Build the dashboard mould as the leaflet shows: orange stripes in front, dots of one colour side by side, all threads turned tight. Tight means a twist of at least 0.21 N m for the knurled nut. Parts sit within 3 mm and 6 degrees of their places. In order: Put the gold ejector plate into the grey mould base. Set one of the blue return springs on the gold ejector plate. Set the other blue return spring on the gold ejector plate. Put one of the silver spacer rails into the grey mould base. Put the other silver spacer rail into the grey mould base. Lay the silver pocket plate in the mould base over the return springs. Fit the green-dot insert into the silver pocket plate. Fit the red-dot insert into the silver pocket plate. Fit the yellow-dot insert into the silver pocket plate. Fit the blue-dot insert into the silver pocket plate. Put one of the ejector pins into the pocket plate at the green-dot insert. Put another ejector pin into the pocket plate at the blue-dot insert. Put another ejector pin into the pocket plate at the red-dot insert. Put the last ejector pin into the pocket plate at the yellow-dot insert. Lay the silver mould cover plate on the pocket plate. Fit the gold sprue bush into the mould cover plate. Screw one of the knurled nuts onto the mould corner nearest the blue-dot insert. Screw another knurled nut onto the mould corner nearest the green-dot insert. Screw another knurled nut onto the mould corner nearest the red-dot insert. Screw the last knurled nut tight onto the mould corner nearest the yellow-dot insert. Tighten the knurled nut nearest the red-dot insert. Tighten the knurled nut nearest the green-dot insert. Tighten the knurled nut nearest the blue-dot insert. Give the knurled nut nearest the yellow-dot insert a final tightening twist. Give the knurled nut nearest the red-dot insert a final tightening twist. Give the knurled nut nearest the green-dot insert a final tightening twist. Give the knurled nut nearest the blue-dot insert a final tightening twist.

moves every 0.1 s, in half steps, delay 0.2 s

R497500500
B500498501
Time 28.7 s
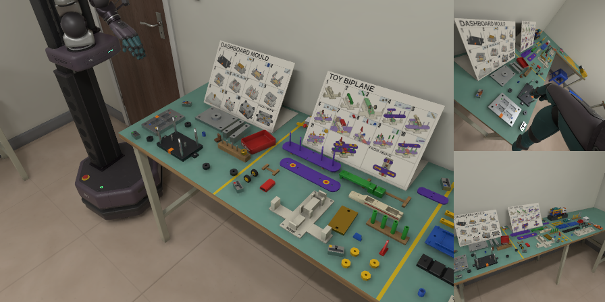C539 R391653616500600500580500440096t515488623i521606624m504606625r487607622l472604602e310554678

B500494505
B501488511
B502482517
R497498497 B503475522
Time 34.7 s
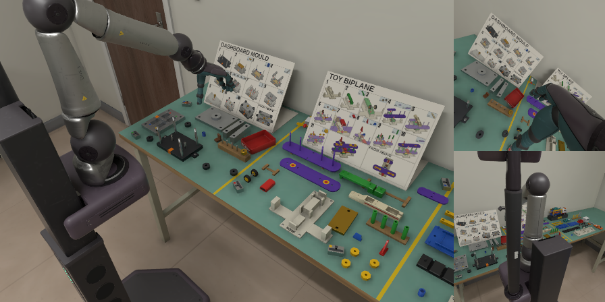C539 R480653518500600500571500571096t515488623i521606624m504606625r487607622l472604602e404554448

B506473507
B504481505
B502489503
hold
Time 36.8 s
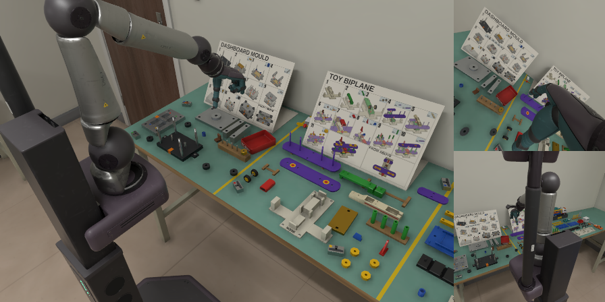C539 R491653512500600500569500573096t515488623i523604625m506605625r490540569l479538562e420554438

R607556413500544500500t500512501i500496500m500494500r500500499l500500499
R616560405500552500500t500503500i500499500m500498500r499500500l501500500
R619564401501556498500m500499500r499500500l500500501
R619564401501560498500t500498500r500500501l500500501
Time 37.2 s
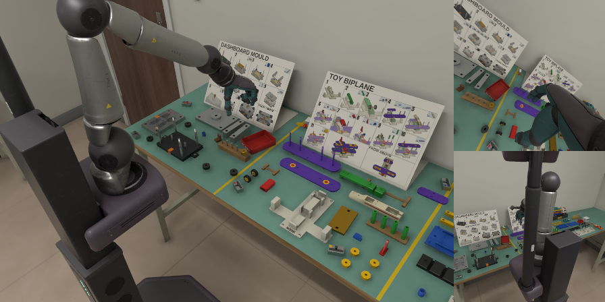C539 R503659502500600500579500561071t515504625i524590626m506591625r490540566l479539559e427555439

R620564400500562497500t500499500
R621562401498564499500
R621560401498566499500r500500499
R623560399498566499500
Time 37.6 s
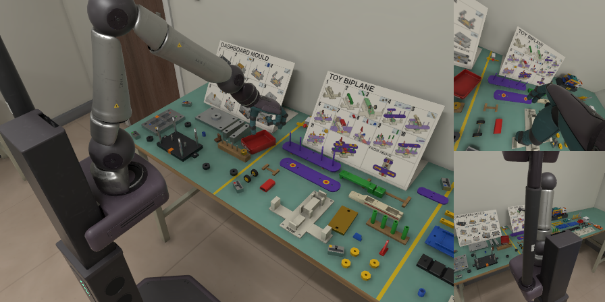C539 R523670487499600501595500531071t515504625i523590625m506590625r490540567l479539560e440558446

R623560399498566496500
R621562401498564496500
R620564403498564496500
R616572405500562497500
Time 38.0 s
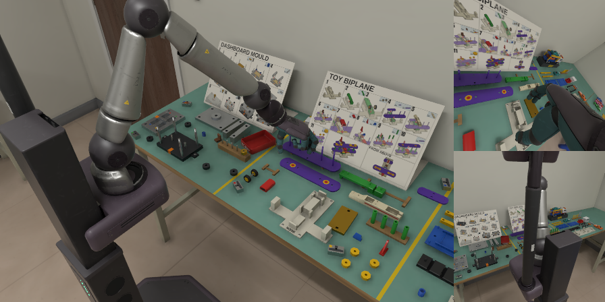C539 R543680470499600501600501494071t515504625i523590625m506590625r490540566l479539560e454566459

R613584409500560497500e608610536
R600604420498554499500
R584620431498550499500
R560624450500538497500
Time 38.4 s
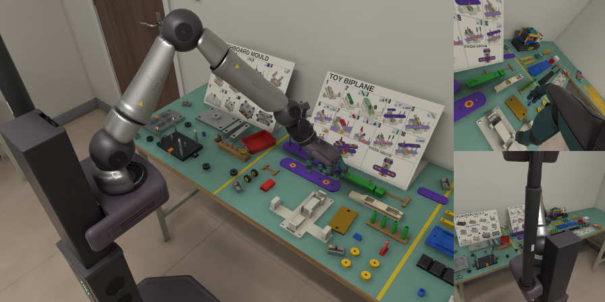C539 R563692455500600500591500460071t515504625i523590625m506590625r490540566l479539560e471581468

R536616469500524497500
R516582485
R505544494
hold
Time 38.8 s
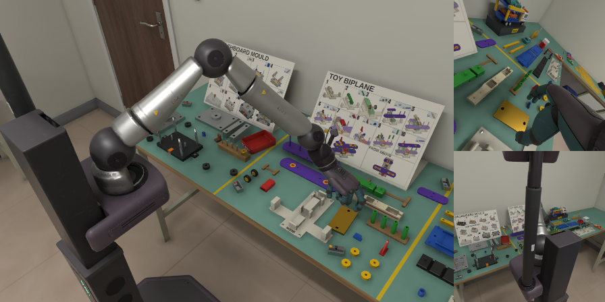C539 R575712445500600499579499439071t515504625i523590625m506590625r490540566l479539560e486602472

hold
hold
hold
hold
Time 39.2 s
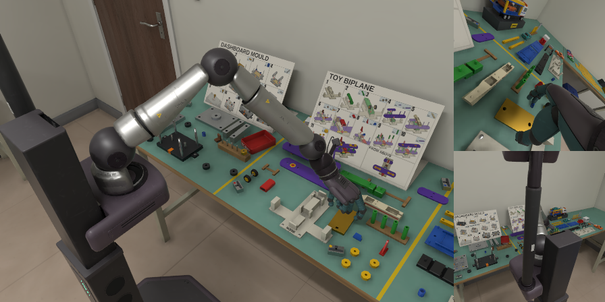C539 R576718444501600499578499438071t515504625i523590625m506590625r490540566l479539560e488607473

hold
hold
R496498499
R496496499
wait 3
R499520502
R500538503
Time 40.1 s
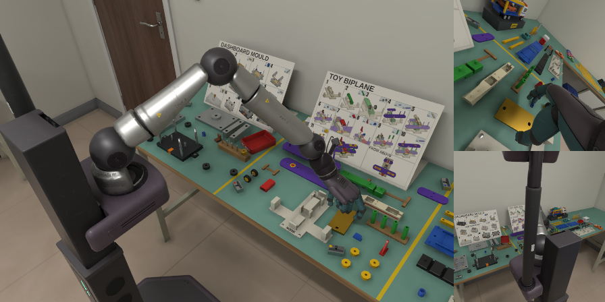C539 R575718444501600499578499438071t515504625i523590625m506590625r490540566l479539560e488607473

R500552503
R500548500
R500532500
hold
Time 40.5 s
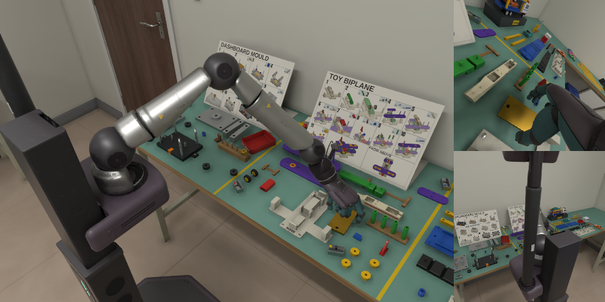C539 R576724445501600499578499438071t515504625i523590625m506590625r490540566l479539560e489611474

hold
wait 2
R498502499
R498506499
R498510499
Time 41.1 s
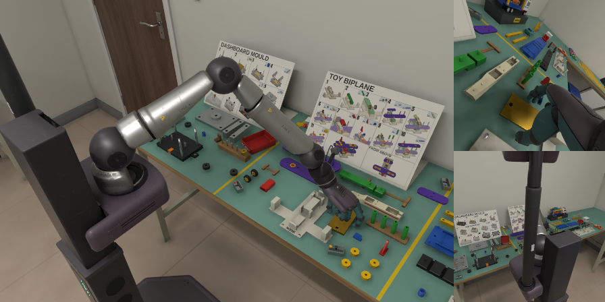C539 R576727445501600499578499438071t515504625i523590625m506590625r490540566l479539560e490614475

R498512499
R498512499
R498512499
R498514499
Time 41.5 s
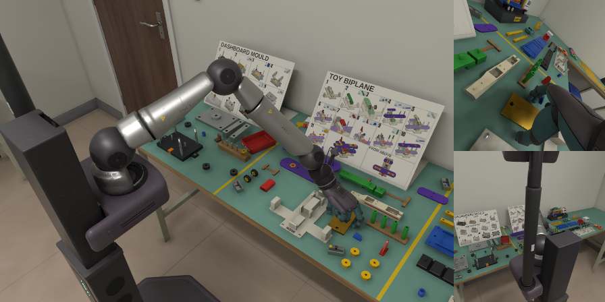C539 R576729444501600499578499438071t515504625i523590625m506590625r490540566l479539560e491615475

R498498499
R496498499t500509500i500496500m500496500r500500499l500500499
Rt501518499i500492500m500492499r500500497l501500497
Rt501524498i499488500m500488499
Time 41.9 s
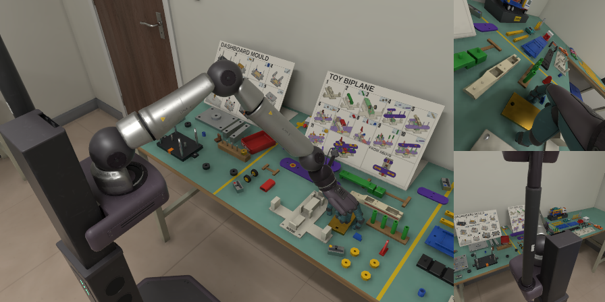C539 R576729444501600500578499438072t515503624i523590625m506589625r490540566l479539560e491616475

Rt501520498m500492499r500500497l501501497
Rt501520496i499487498m500487498r500500497l501500497
Rt501518497l500500498
Rt501519497m500487498r500500497l500500498
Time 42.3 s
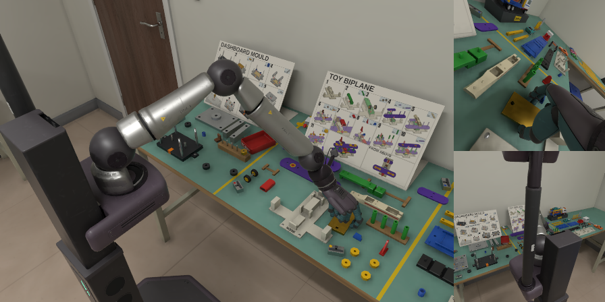C539 R576729445501600499578499438052t515516624i523582626m506583625r490540563l479539557e491616475

Rt501526494i500485498m500486497l500500498
Rt501527494m500486497r500501497l500501498
Rl500501498
Rr500501498
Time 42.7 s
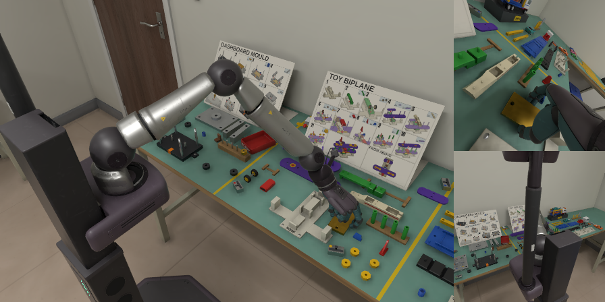C539 R576729444501600499578499438051t516516624i524581625m506581625r490540559l479540553e491616475

Rr500501499l500501499
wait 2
R497468500i498486498r499501499l500501499
R496434502
R488388509
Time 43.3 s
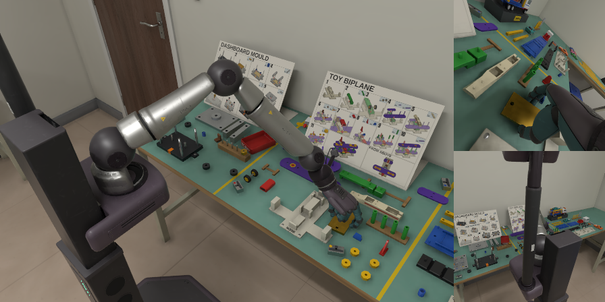C539 R576729444501600499578499438051t516516624i524581625m507581625r490542557l478541552e491616475

R474360518500496500500
R448360539500488500500
R423376557500480500500
R399410575500472500500
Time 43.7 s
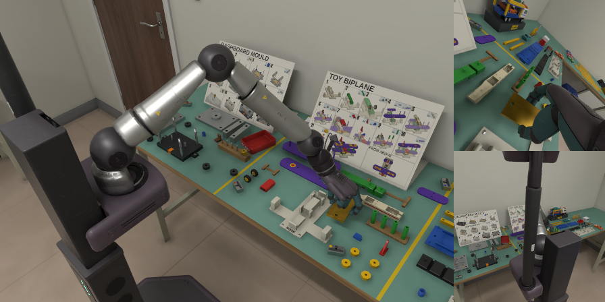C539 R574712446501600499579499439051t515516624i523581625m507581625r490542556l478542551e486604475

R387440585500468500500
R379468592500466500500
R374484595500464500500
R371494596500464500500
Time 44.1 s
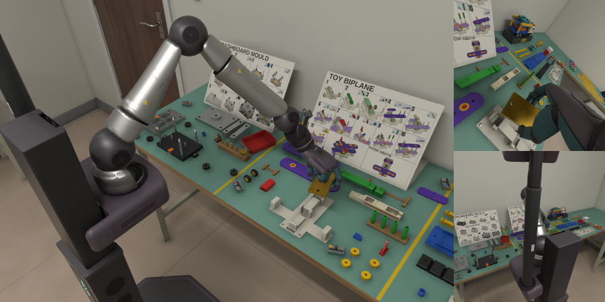C539 R557698459501600499588498452051t515515624i523581625m507581625r490542556l478542551e470587478

R368496596500462503500
R369498595500460503500t503527494r500501500
R371496596499458502500
R372498594500458500500
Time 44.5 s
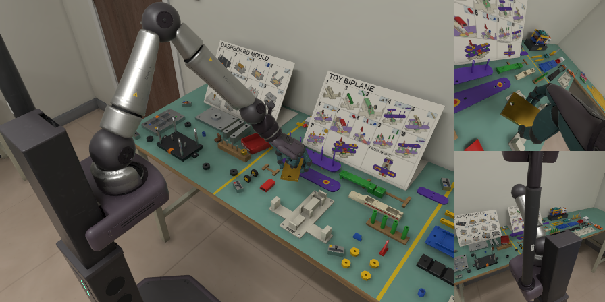C539 R536697475501600500596499472051t515515624i523581625m507581625r490542556l478542551e453580487

R374498595500458500500
R373498593502458501500
R373498593502458501500
R372496594502456501500
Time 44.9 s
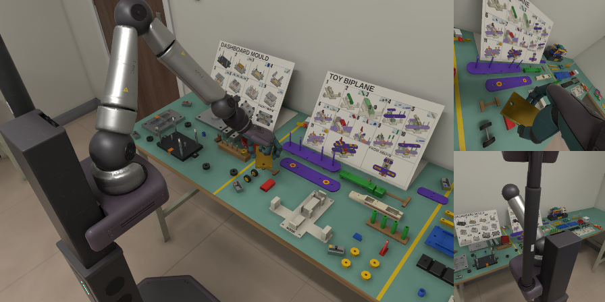C539 R515697492501600499600498496051t516515624i523581625m507581625r490543556l478542551e435577493

R371496596500456500500
R371498596500456500500
R372498594500458500500
R373498593499460502500
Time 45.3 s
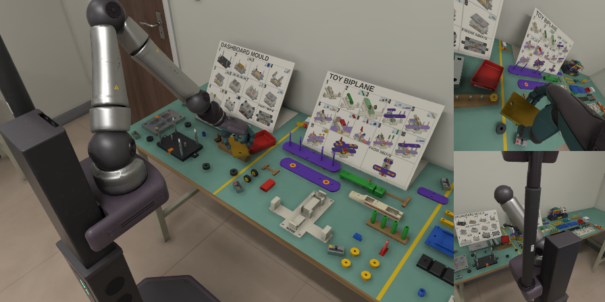C539 R493697508501600500598499521051t516515624i523581625m507581625r490543556l478542551e416575494

R375498591499460502500
R376496592502460501500t501527494m499486497
R375496594502460501500
R372498594502462501500
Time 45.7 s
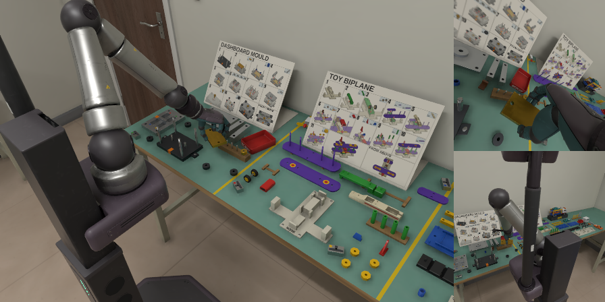C539 R472698524501600500590499544051t516515624i523581625m506581625r490543556l478542551e400575492

R371500596502464501500
R372506594500466500500
R377516591500470500500
R401542573500476500500t500528494i500486499
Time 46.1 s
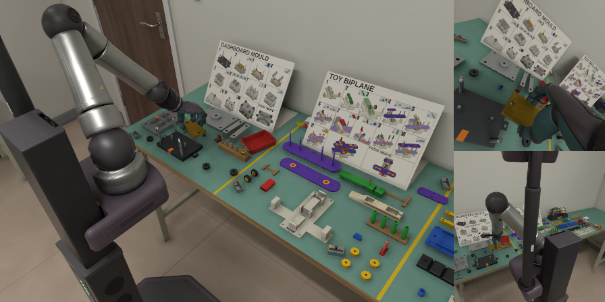C539 R451698541501600500578499562051t516515624i523581625m506580625r490543556l478542551e389576489

R430568550502484501500
R464588525502490501500e458582556
R487590508e464586555
R498564499e474564538
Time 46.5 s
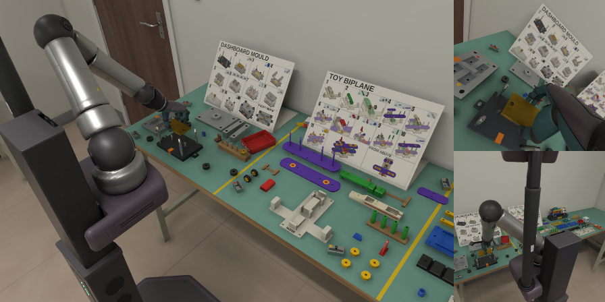C539 R435706553501600500569499572051t515515624i524580626m506581625r490543556l478542551e380583492

R501532496e487536520
Re496510505
hold
hold
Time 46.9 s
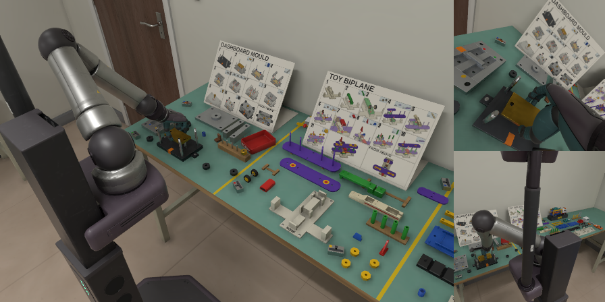C539 R434717553501600500568499573051t515515624i524580626m506581625r490543556l478542551e375595499

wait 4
R501494496
hold
hold
R502496497t503528493
hold
hold
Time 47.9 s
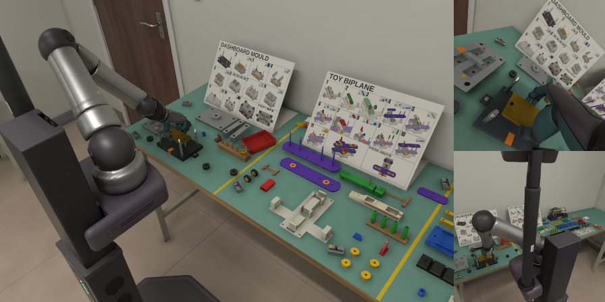C539 R434717553501600501568499573051t515515624i524580626m506581625r490543556l478542551e375595499

hold
hold
R501500498501502498500
R503504500
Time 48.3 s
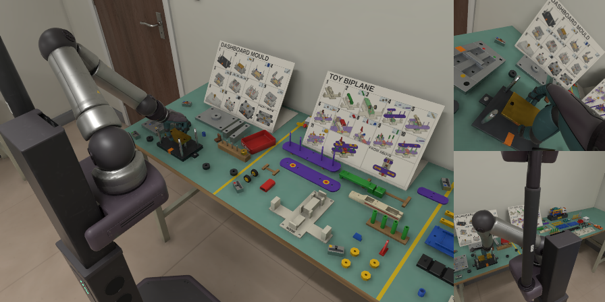C539 R434717553501600501568499573050t516516624i524581626m506581625r490543556l478542551e375595499

R503508500
R501508498
R501510496
R501512496
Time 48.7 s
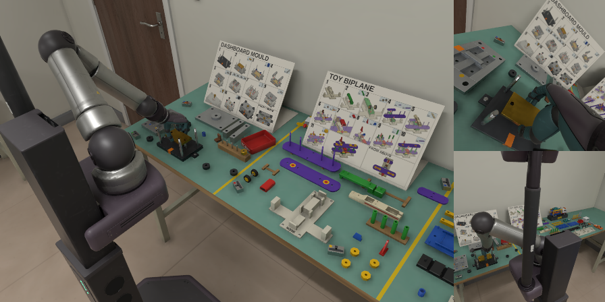C539 R434718554502600501569498572050t516515624i524581626m506581625r490543556l478542551e374596500

R501516496
R500496497
hold
hold
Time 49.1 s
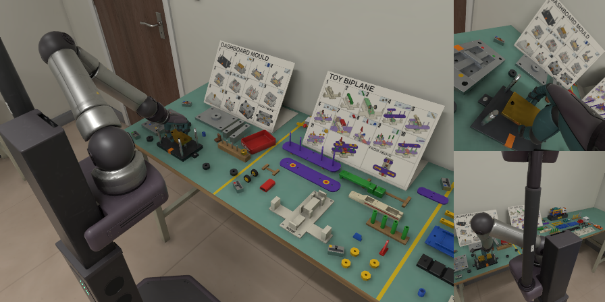C539 R435719554502600501569498572050t516516624i524581626m506581625r490543556l478542551e374598500

hold
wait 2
R501490496
R501486496
R499482494
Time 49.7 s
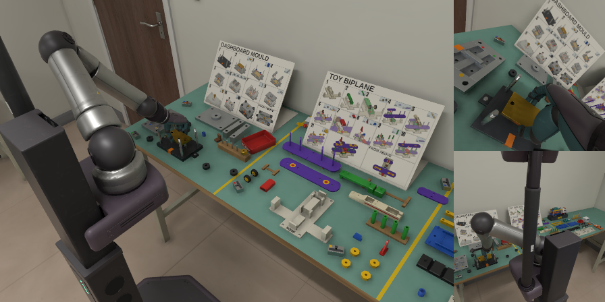C539 R434718554502600501569498572051t516516624i524581626m506581625r490543556l478542551e374597500

R498484493501500498500
R498488493
hold
hold
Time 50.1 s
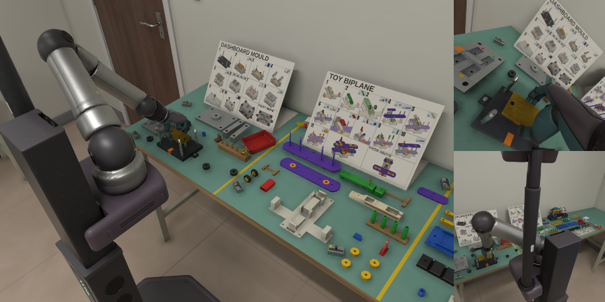C539 R434717553502600501569498572051t516515624i524581626m506581625r490543556l478542551e374595499

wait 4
R500496497
R500500497501498498500
R498502496
R498506496
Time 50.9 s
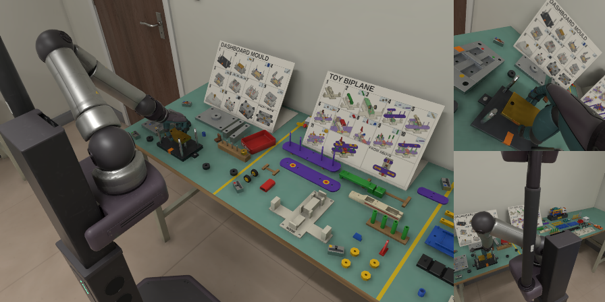C539 R434716553502600501569498572051t516515624i524581626m506581625r490543556l478542551e373595498

R500510497501500498500
R500512497
R500512497
R500510497
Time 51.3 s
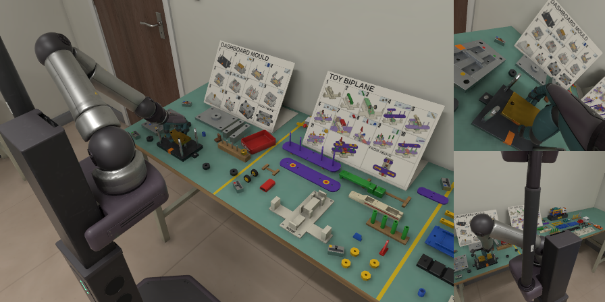C539 R434718553503600502568496573051t516515624i524581626m506581625r490543556l478542551e371598499

R500510497
R501510498
R501510498
R500510497
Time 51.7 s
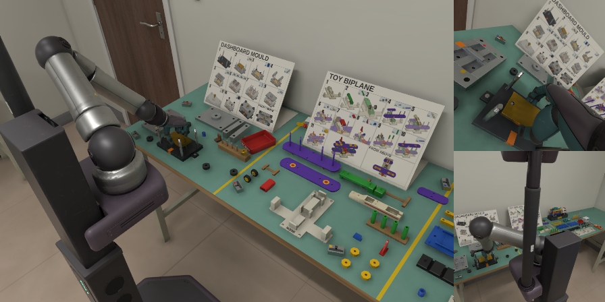C539 R434721553504600502568496573051t516515624i524581626m506581625r490543556l478542551e370601500

R500510497
R500510497
R501510498t501527494i498486498m500485496
R501510498
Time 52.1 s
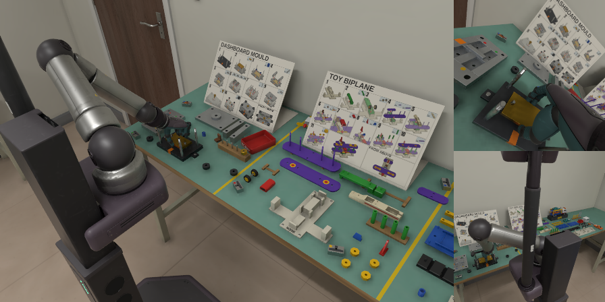C539 R434723553504600502568496573051t516515624i524581626m506581625r490543556l478542551e369603501

R500506497
hold
hold
hold
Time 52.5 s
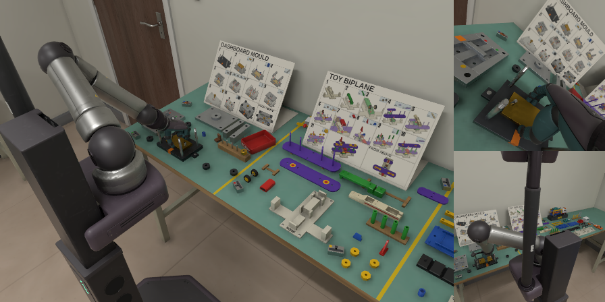C539 R434725553503600502568496573051t516515624i523581626m506581625r490543556l478542551e369605502

R501502496t501517497i499491499m500491498
Rt500503500i500499500m500498500
R500502497t500498500i500502500m500502500
R500496497i500501500m500501500
R500460497t500497500i500503500m500502500
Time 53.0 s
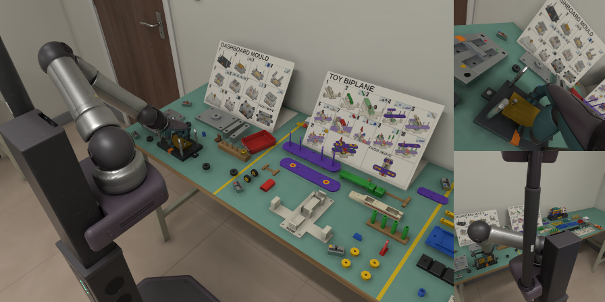C539 R434725553503600502568496573052t516515624i523581626m506581625r490543556l478542551e369605502

R500416497t500491500i500507500m500506500r500499501l500499501
R501368498t500480500i500519500m500519500r500500503l501498504
R505352494t500476498i500518499m500522500r500499504l500499503
R517374480t500484498i500513498r500497505l501498505
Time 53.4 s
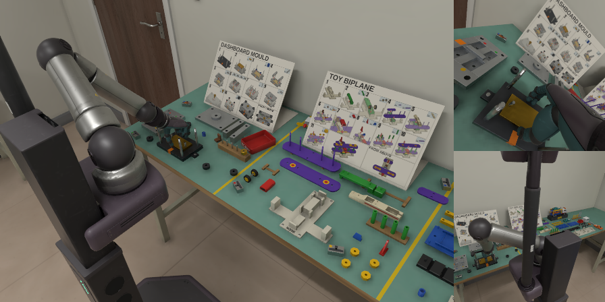C539 R434720553503600502568496573060t516510624i523586626m506585625r490543556l478542551e370600500

R532412467r500498506l500500503
R530454470l500500503
R519480482r500501503l500500502
Rr500500502
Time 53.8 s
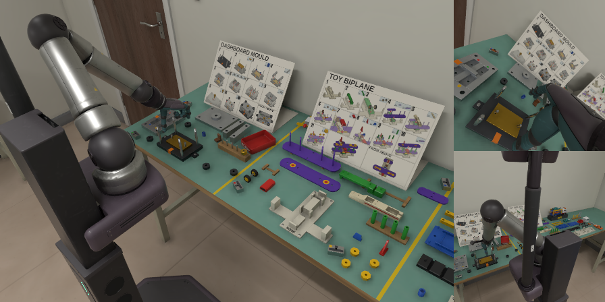C539 R436699550504600502568496573096t516488623i524605624m507606625r490540562l478540556e378580487

hold
Rl501500501
hold
hold
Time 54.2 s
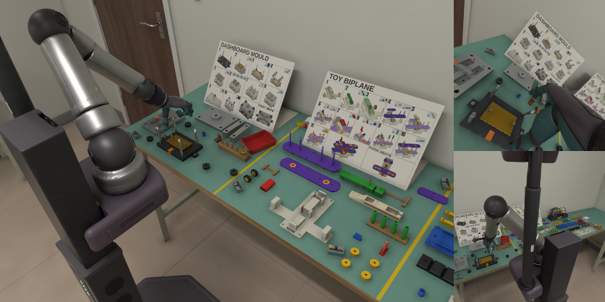C539 R438697548504600502568496573096t516488623i524606624m507607625r490540566l478540559e381578486

Rl500499501
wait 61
Rm500499500
Ri498500500m499483499
Ri495500499m498456487
Ri493500499m499444463
Ri494501499m501460455
Rm501483469
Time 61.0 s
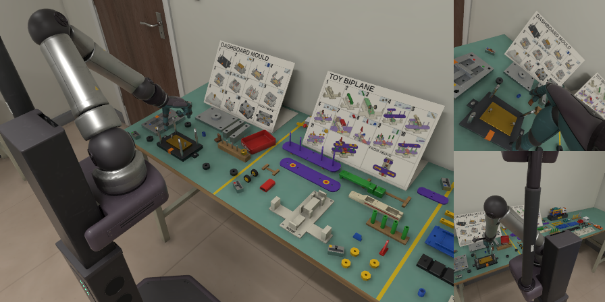C539 R438697548504600502568496573092t516488623i521605624m505585623r490540566l478539560e381578486

hold
Rm500499493
Ri500502499
hold
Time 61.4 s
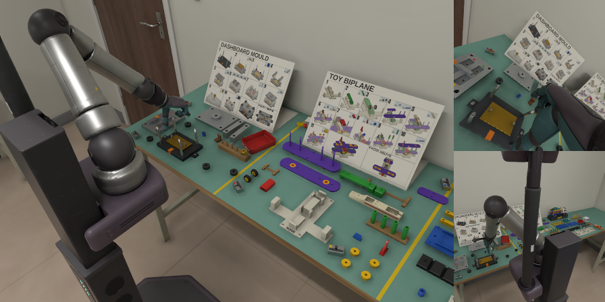C539 R438697548504600502568496573072t516488623i515604624m506544579r490540566l478539560e381578486

hold
hold
hold
hold
hold
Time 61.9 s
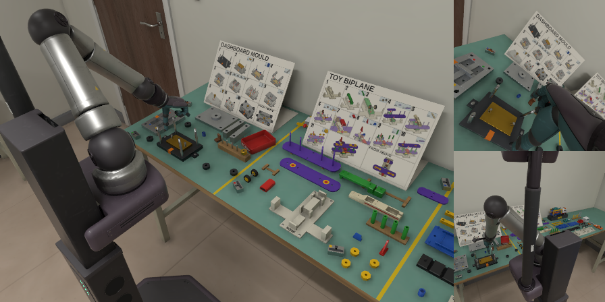C539 R438697548504600502568496573070t516488623i515601625m506544574r490540566l478539560e381578486

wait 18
R525500524t499517501i499490500
R550502550t499518501i499489500
R577508580499500502500t500515501i500490500
R591518593t500514500i500490499
R585548586500500503500t500515500i500488500
R570578570t500514500i500488500
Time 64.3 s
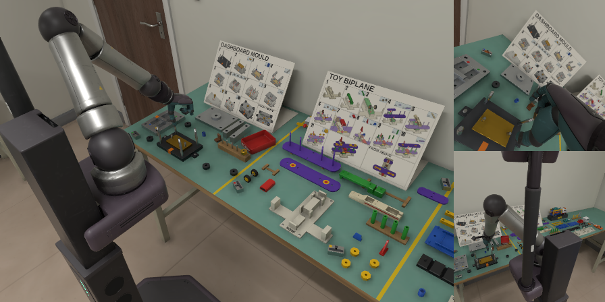C539 R445697555504600502568496573048t515505624i515590625m506544574r490540566l478539560e388579491

R543596542t500510500i500488500
R522592521502500501500t500498500i500497500
R508564506t500505499i501492499m500500499r500500499l501500499
Rt500502500i500495500m501500500r500501500l501500500
